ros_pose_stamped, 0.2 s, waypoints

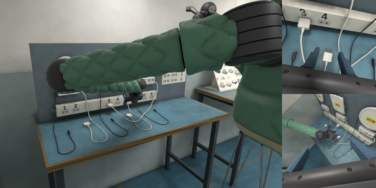R 707 -102 524, 29 70 -66, 85 -50 -16, 110. L 845 156 94, 66 -6 -75, -9 -100 0, 50. Camera -199 709 527, 81 -50 -30, -52 -86 3
right_pose: {position: {x: 0.7065, y: -0.1024, z: 0.5238}, orientation: {x: -0.807, y: -0.421, z: -0.316, w: 0.267}}
right_gripper: {position: 0.1100}
left_pose: {position: {x: 0.8454, y: 0.1556, z: 0.0944}, orientation: {x: 0.933, y: -0.041, z: 0.356, w: 0.015}}
left_gripper: {position: 0.0497}

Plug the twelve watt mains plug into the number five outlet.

right_pose: {position: {x: 0.7062, y: -0.1024, z: 0.5240}, orientation: {x: -0.807, y: -0.421, z: -0.316, w: 0.267}}
left_pose: {position: {x: 0.8420, y: 0.1472, z: 0.0879}, orientation: {x: 0.933, y: -0.046, z: 0.358, w: 0.015}}
